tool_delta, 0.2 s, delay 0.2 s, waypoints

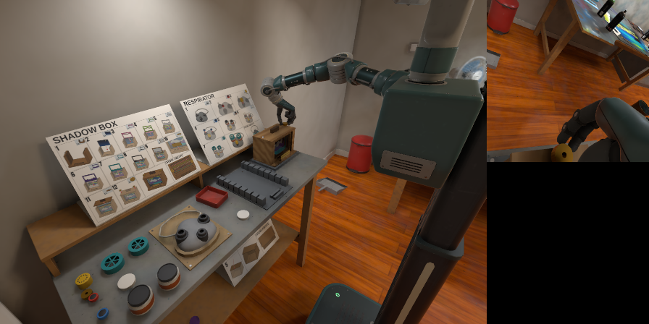R 203 438 1170, -1 100 0, 97 2 24, 23, tips 17 28 124, 24 66 125, 6 66 125, -10 42 56, -22 42 51. Base. Camera 1447, -2 50 87, 100 4 0

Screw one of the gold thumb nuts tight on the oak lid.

R500500501500500393499t500501500i500499500m500499500r500500500l501499501 B500499500
